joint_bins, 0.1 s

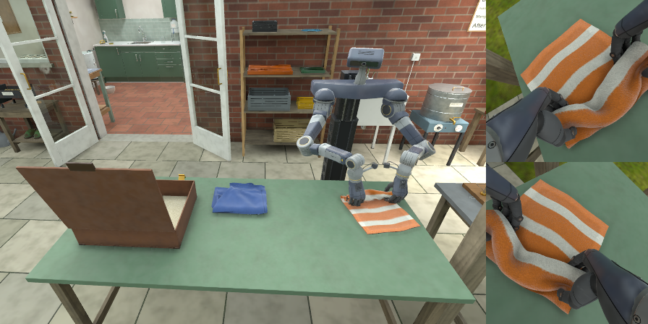R joints 23 64 -71 66 63 -84 27, 539 -87 838, -50 4 -86, 84 23 -48, 29, tips 15 25 124, 21 68 125, 4 69 125, -13 69 122, -28 71 109. L joints 26 57 -67 77 52 -90 45, 514 88 837, -48 -16 -86, -87 0 49, 29, tips 14 -25 125, 21 -68 126, 4 -68 126, -13 -68 122, -28 -70 109. Torso joints 549. Base. Camera 1671 -611 1744, -85 -5 -52, -5 100 -2

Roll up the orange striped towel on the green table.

131 126 127 134 123 133 129 87 128 127 128 128 128 128 128 129 128 128 128 128 128 129 128 130 126 126 134 121 132 130 86 128 128 128 128 128 128 128 127 128 128 128 128 128 127 128 128 128 128 128
